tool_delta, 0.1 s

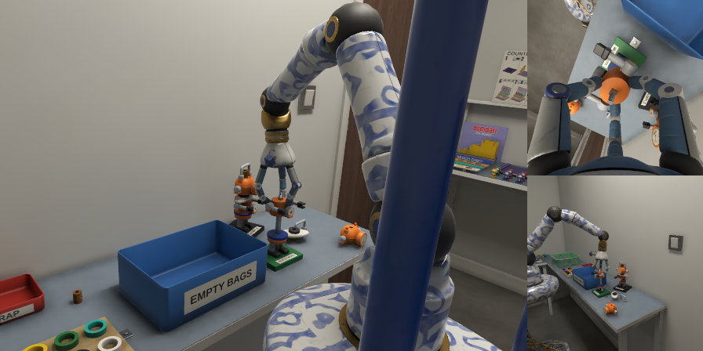R 63 337 938, 11 99 -10, -71 15 69, 42, tips 0 -29 146, 26 15 145, -25 14 145. Base. Camera 1305, 2 28 96, 100 -6 0

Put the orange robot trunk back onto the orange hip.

R500505533500500500485t500509497i490493496m511494496 B500500500
